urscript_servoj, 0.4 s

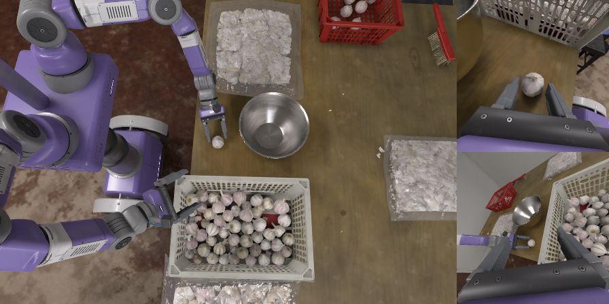R joints 48 29 11 130 92 40 39, 439 -239 298, 68 57 -47, 37 -82 -44, 94. L joints 20 83 7 83 68 28 19, 496 17 33, 22 -76 -62, -96 -28 0, 55. Torso joints 329. Camera 549 -370 1133, 0 28 -96, 100 5 1
servoj([0.8302, 0.4982, 0.1914, 2.2662, 1.6051, 0.7027, 0.6756]) # right
rq_move(0) # right
servoj([0.3577, 1.4512, 0.1214, 1.4480, 1.1890, 0.4946, 0.3271]) # left
rq_move(106) # left
set_torso([0.329])

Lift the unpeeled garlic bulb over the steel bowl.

servoj([0.3330, 1.5054, 0.1242, 1.3850, 1.1895, 0.4905, 0.3449]) # left
